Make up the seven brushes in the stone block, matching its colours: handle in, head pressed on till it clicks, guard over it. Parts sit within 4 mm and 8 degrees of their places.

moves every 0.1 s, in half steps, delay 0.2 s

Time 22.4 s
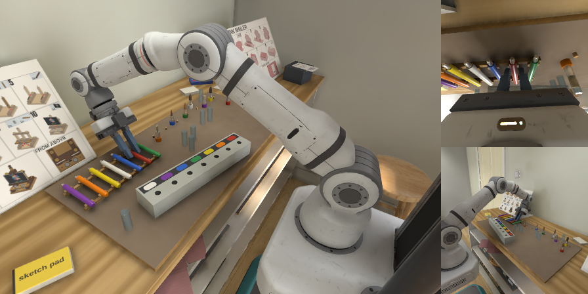C536 R440619398549582470552500586012e493538383

hold
R500500500500500500497
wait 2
R504476501500496506500
R508452502501492513500
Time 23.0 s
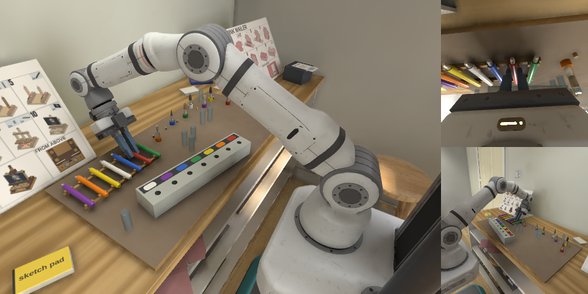C536 R440619398549582470552500586011e493538383

R524434505500486521500
R539440509501482527500
R553450513501480532500
R561456513501478534500
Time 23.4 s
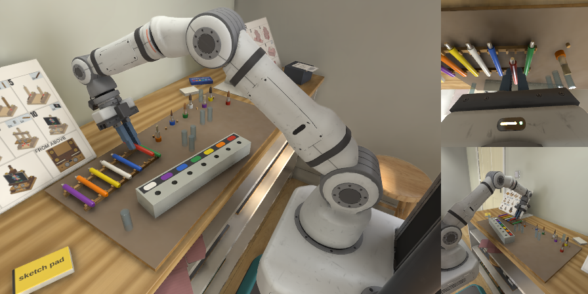C536 R444609399540588474544506590011e502525381

R565464514501478532500
R568468515501478532500
R570474516501478532496
R571476514501478534508
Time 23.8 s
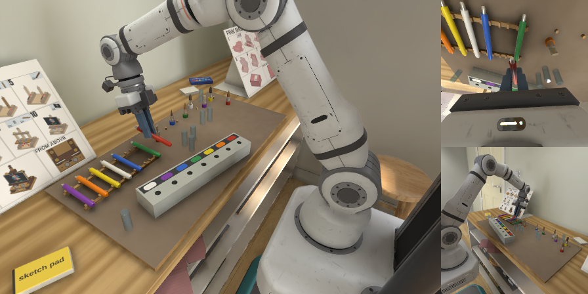C536 R457601402523595480528514595011e521508377

R571478514501478532500
R572480516501478532500
R570480516500478531500
R572480516500480531500
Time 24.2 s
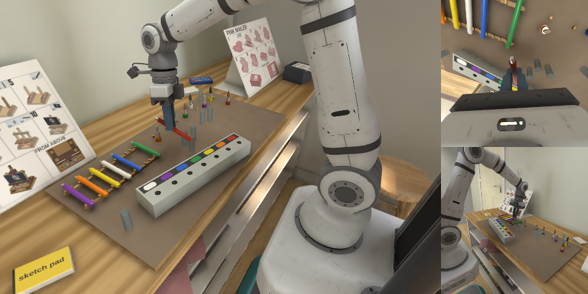C536 R471597405504598482509517598010e540498372

R572480516501480532500
R573480514501478532500
R571480514501478532500
R571480514501478532500
